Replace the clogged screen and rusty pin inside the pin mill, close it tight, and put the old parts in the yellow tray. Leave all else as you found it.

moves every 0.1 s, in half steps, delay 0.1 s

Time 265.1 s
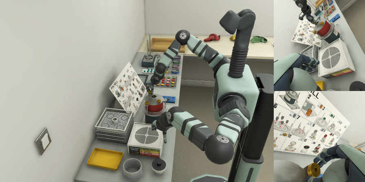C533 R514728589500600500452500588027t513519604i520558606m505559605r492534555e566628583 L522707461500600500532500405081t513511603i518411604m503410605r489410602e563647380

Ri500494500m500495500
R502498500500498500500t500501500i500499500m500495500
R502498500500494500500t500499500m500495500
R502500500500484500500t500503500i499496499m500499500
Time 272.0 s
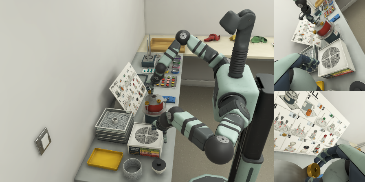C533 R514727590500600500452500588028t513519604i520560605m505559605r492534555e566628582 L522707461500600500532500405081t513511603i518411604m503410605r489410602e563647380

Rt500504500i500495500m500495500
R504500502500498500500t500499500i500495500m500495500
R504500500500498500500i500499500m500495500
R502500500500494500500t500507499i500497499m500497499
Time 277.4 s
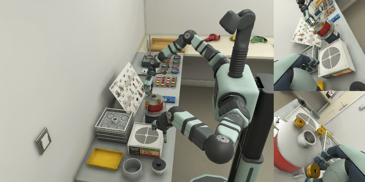C533 R514727589501600500429500429036t512515604i520564606m505563605r491534555e587635606 L522707461500600500532500405081t513511603i518411604m503410605r489410602e563647380

R502500502502616500500
R502498502502616500500e495480486
R502496502502612502500
R502498504502606502500
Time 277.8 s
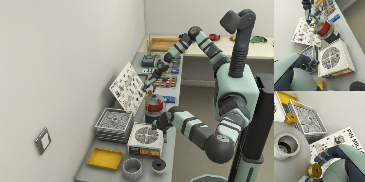C533 R514727589501600499400501505036t512515604i520564606m505563605r491534555e587630604 L522707461500600500532500405081t513511603i518411604m503410605r489410602e563647380

R502498504502604500500
R502496502502602500500
R502496502502594502500
R502498500502574502500
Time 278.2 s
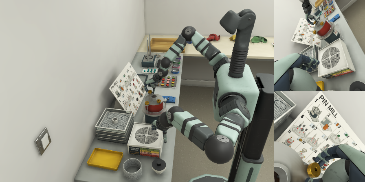C533 R514727590500600500428500570036t512515604i520564606m505563605r491534555e571627588 L522708461500600500532500405081t513511603i518411604m503410605r489410602e563647380

R504498500500550500500
hold
R504500504500506500500
hold
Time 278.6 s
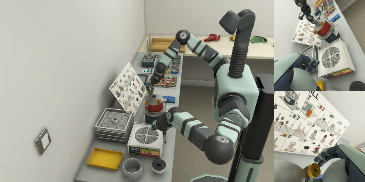C533 R514727589500600500452500588036t512515604i520564606m505563605r491534555e567628583 L522707461500600500532500405081t513511603i518411604m503410605r489410602e563647380

hold
hold
Rt500501501i500498500m500498500
Rt500505501i500494500m500495500
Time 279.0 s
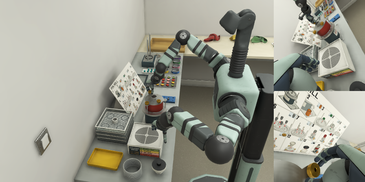C533 R514727590500600500452500588034t512516605i520563606m505562605r491534555e567628583 L522707461500600500532500405081t513511603i518411604m503410605r489410602e563647380

R502498500500498500500t500505500m500495500
Rt500506500i500494500m500495500
Rt500506500i500494500m500495500
R502500502500498500500t500502500i500494500m500495500
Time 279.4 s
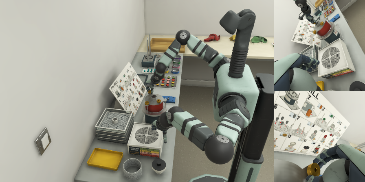C533 R514727589500600500451500587023t513521605i520556606m505557605r491534555e567628583 L522707461500600500532500405081t513511603i518411604m503410605r489410602e563647380

Rt500500499i500499500m500495500
R502500502500494500500t500507498i500496499m500498499
R504500500498486500500t501516496i499493498m500496498r500500498
R504500500498472500500t502522493i499490496m499493496
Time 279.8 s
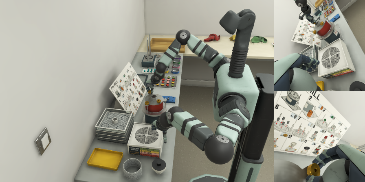C533 R514727590500600500447500585021t513521604i520555606m505555605r491534555e568628584 L522708461500600500532500405081t513511603i518411604m503410605r489410602e563647380

R502500502500442500500t502522493i498490496m499491496r500500497e544498554
R500500502500414500500i498489496
R500500502498400500500r500500498
R500500500498398500500r500500498
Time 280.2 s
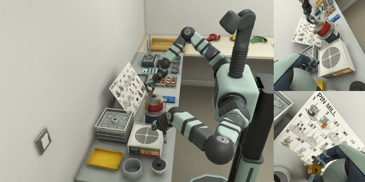C533 R514727589501600500411501546019t513523604i520554605m504554605r491534552e580628598 L522707461500600501532501405081t513511603i518411604m503410605r489410602e563647380

R498500498498394502500t501521493r500500498
R498500498498388502500
R498500496498384502500t500521493i499490497r500501498
R498500496498382500500
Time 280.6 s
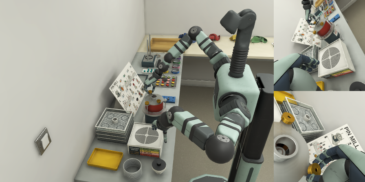C533 R514727589500600500405500470019t513522604i520554605m504554605r491534550e590632607 L522707462500600500532500405081t513511603i518411604m503410605r489410602e563647380

R498500496498380500500
R498500496498380502500r500501498
R499498494500382502500
R499498494500382500500
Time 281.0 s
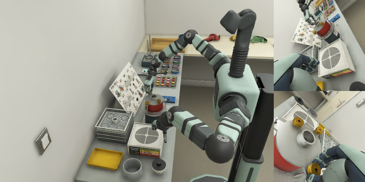C533 R514727589500600500459500409019t514522604i520553605m505554605r491536548e579638602 L522707462500600500532500405081t513511603i518411604m503410605r489410602e563647380

R499498494500382500500
R499498494500382500500
R501498494500382500500
R501498494500380498500t498521493
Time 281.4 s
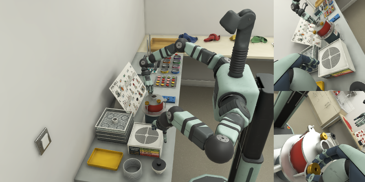C533 R514727589499600500541500409019t514522604i520554605m505554605r491536547e564648592 L522707462500600500532500405081t513511603i518411604m503410605r489410602e563647380

R504498496502382498500e444546429
R504496496502382500500
R504496496500382500500
R504498496502382498500
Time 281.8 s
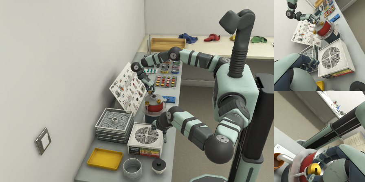C533 R514728589499600499596500471019t513523604i520554605m505554605r491536547e555654578 L522707461500600500532500405081t513511603i518411604m503410605r489410602e563647380

R504496498502394498500
R504496498502420500500
R504496498502450500500
R504496498500478500500
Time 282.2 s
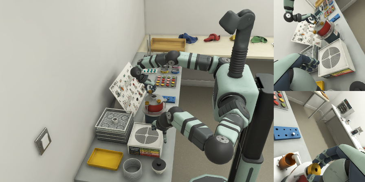C533 R515728589500600500596500529019t513523604i520554605m505555605r491536547e550655568 L522707461500600500532500405081t513511603i518411604m503410605r489410602e563647380

R504496498500494500500
hold
hold
Rt500511497i499494498m500495498
R504498498t500501500i500499500m500499500
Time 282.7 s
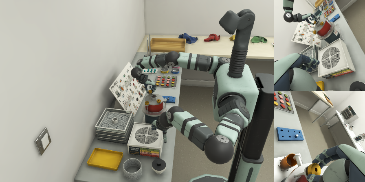C533 R514728589500600500595500531020t513522604i521555605m505555605r491536547e550655567 L522707461500600500532500405081t513511603i518411604m503410605r489410602e563647380

R504498498500502500500t500499500i500501500m500501500
R504498500500506500500
R504498500500516500500t500499500i500500499m500501500
R504498500500530500500i500501500
R504500498500564502500t500496500i500504500m500504500
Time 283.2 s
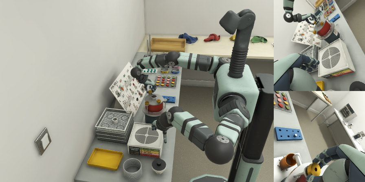C533 R514727589501600500598500520024t513521605i521557605m505557606r491536547e551654569 L522707461500600500532500405081t513511603i518411604m503410605r489410602e563647380

R504500498500596502500t500494500i499508500m500506500r500499504
R504500500500614500500t500495500i499508500
R504500500500616500500i499504500r500499505
R502500500500616500500i499500500m501501500r500499504
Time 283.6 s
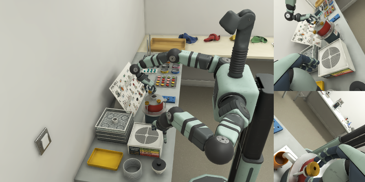C533 R514728588500600500590500457035t513516605i520565605m505563606r491535551e556654582 L522707461500600500532500405081t513511603i518411604m503410605r489410602e563647380

R502498500500616502500i500498500r500499504
R502498500500616502500
R502498500500616502500
R502500500500616500500
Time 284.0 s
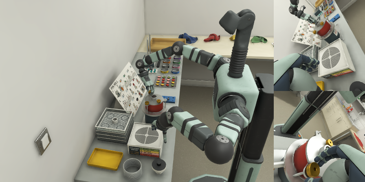C533 R514727588500600500527500404036t513515605i520563605m506563606r491534555e568644595 L522707461500600500532500405081t513511603i518411604m503410605r489410602e563647380

R500498500500616500500
R500500500500616500500
R502500502500616502500e577474544
R502500502500616502500
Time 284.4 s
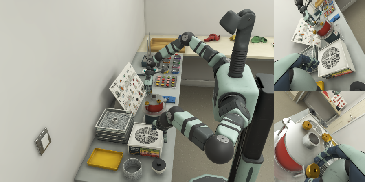C533 R513727589501600500437500422036t513515605i520563605m506563606r491534555e584636605 L522707461500600500532500405081t513511603i518411604m503410605r489410602e563647380

R502498502502616500500
R502498502502616500500
R500498502502616500500
R500500502502612500500e465482472
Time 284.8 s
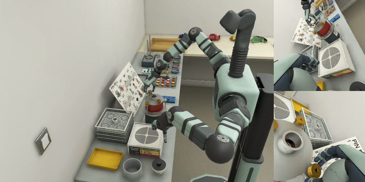C533 R514727590501600500401501484036t513515605i520563605m506563606r491534555e590631606 L522707461500600500532500405081t513511603i518411604m503410605r489410602e563647380

R502498502502606502500
R504498502502604502500e425488440
R502496502502602500500
R502496502502594500500
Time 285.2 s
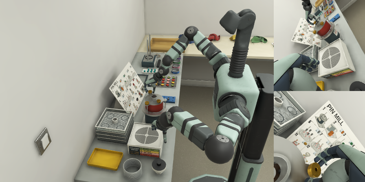C533 R514727590500600500417500557036t513515605i520563605m506563606r491534555e576629595 L522708461500600500532500405081t513511603i518411604m503410605r489410602e563647380

R502498500502574502500
R504498500500550502500
R504498502500524500500
hold
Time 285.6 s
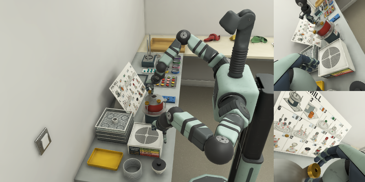C533 R514727589500600500452500587036t513515605i520563605m506563606r491534555e567629585 L522708461500600500532500405081t513511603i518411604m503410605r489410602e563647380

hold
hold
R502500500
hold
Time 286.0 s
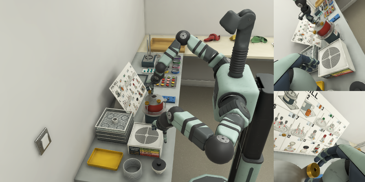C533 R514727590500600500452500588036t513515605i520563605m506563606r491534555e567630585 L522707461500600500532500405081t513511603i518411604m503410605r489410602e563647380

R502502500
hold
hold
hold
Rt500503500i500496500m500496500
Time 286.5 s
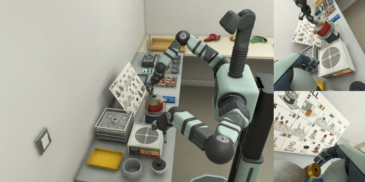C533 R514727589500600500452500588036t513515605i520563605m506563606r491534555e567630585 L522707461500600500532500405081t513511603i518411604m503410605r489410602e563647380

Rt500505500i500494500m500494500
R502498502500498500500t500505500i500494500m500494500
Rt500505500i500494500m500494500
Rt500505500i500494500m500494500
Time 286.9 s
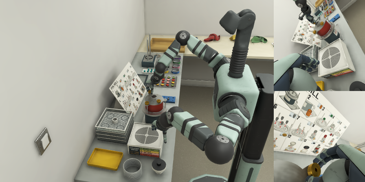C533 R514727590500600500451500587024t513519605i520556606m506556606r491534555e567630585 L522707461500600500532500405081t513511603i518411604m503410605r489410602e563647380

R504500502500498500500t500499500i500494500m500494500
R502500502500496500500t500504499i499497499m500498499
R502500500500494500500t501512497i499495498m499495497r500500499
R504500500500486500500t501520494i498492497m499493496r500500497
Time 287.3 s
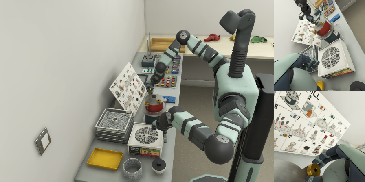C533 R514727590500600500448500586021t513520604i520554605m505553605r491534555e567630585 L522707461500600500532500405081t513511603i518411604m503410605r489410602e563647380

R504498500498472500500t502522493i499490497m499492496
R502500500498442500500m500491497
R500500500498414500500t501514497i499492498m500494498r500500498
R500500500498402500500r500500498e576500570
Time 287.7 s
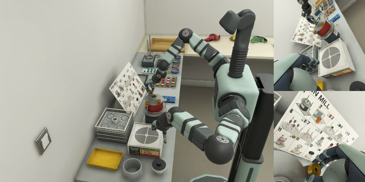C533 R514727590501600500421501561019t513522604i520554606m505553605r491534552e577628595 L522707461500600501532501405081t513511603i518411604m503410605r489410602e563647380

R500500498498398500500r500500498
R500502496498394500500t500515496i499491498r500501498
R497502494498388502500t500517495i498490497m500493497r500501498
R499500494498382502500t501520494i498489497m500492497r500501498
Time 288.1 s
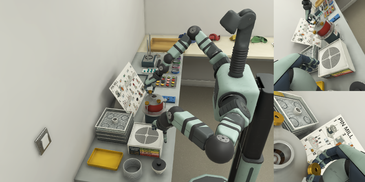C533 R514727590501600500400501491019t512521605i520553606m505553605r491534549e589631606 L522707461500600500532500405081t513511603i518411604m503410605r489410602e563647380

R500500496500380502500t502521493i498490496r500501498
R500500496500380502500
R499500494500382500500r500501499
R501498494500382500500
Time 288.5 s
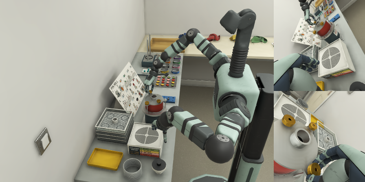C533 R514727589500600500450500413019t514521604i519554605m505552605r491536547e583636604 L522707462500600500532500405081t513511603i518411604m503410605r489410602e563647380

R501498494500382500500
R502498496500382500500
R502498496500382500500
R504498496500384500500t499520494i499488497
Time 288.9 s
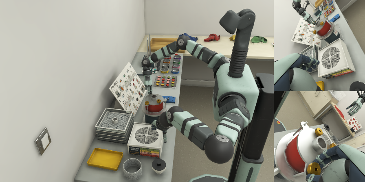C533 R514727589500600500522500403019t514522604i520554605m505552605r491536547e567646594 L522707461500600500532500405081t513511603i518411604m503410605r489410602e563647380

R504498496500384500500
R504498496502384500500
R504498498502384500500e455536432
R504498498502382500500
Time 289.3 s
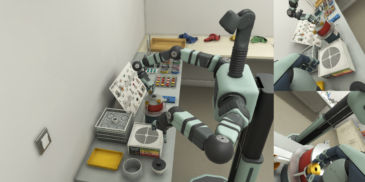C533 R514728589500600500588500452019t513522604i520554606m505553605r491536547e556654582 L522707461500600500532500405081t513511603i518411604m503410605r489410602e563647380

R504498500500382500500
R504498500500396498500
R504496500500422500500
R504496500500452500500
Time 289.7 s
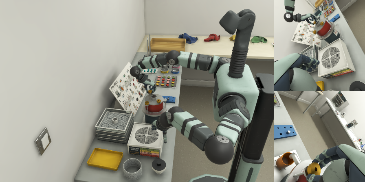C533 R515728589500600500597500523019t513523604i521554606m505553605r491536547e551655570 L522707461500600500532500405081t513511603i518411604m503410605r489410602e563647380

R504498500500480500500
hold
hold
Rt500510497i499493498m500495498
Rt500501500i500499500m500499500
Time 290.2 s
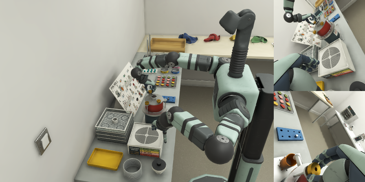C533 R515728589501600500595499532020t513522604i521555606m505554606r491536547e550656568 L522707461500600500532500405081t513511603i518411604m503410605r489410602e563647380

R504498502500504502500t500499500i500501500m500501500
R504498502500506502500
R504498500500514500500t500499500i500501500m500501500
R504498500500530500500
R502500500500564500500t500496500i500504500m500504500
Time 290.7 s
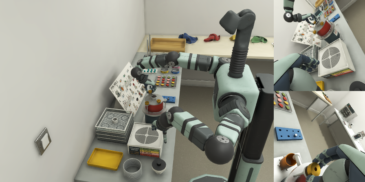C533 R514727589500600500597500524023t513520605i521557606m505556606r491536547e551655570 L522707461500600500532500405081t513511603i518411604m503410605r489410602e563647380

R504500500500596500500t500493500i499509499m500509499r500499504
R504500500498614500500t500495500m500509499r500498505
R502500500500618502500t500498500i499503499m500504499r500498506
R502500500500616502500r500499504
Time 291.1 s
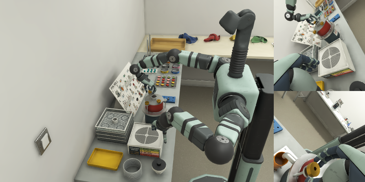C533 R514727588500600500590499457037t512515605i520565606m505564605r491534551e557654582 L522708461500600500532500405081t513511603i518411604m503410605r489410602e563647380

R502498500500616500500r500500503
R502498500500616500500i500499500
R502498500500616500500
R502498500500616502500
